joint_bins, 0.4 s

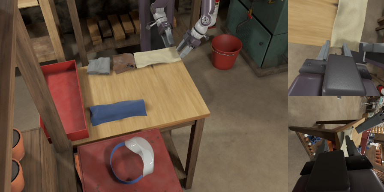R joints -40 69 51 91 26 -82 -75, 361 -61 807, 81 12 -58, 57 9 82, 60. L joints -13 59 50 38 58 42 -124, 494 -42 846, -3 -58 -82, -100 0 4, 42. Torso joints 816. Base. Camera 1676 -502 1874, -66 14 -74, 24 97 -3

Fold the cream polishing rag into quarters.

136 129 124 125 122 133 121 163 127 134 125 125 128 128 128 114 128 128 128 128
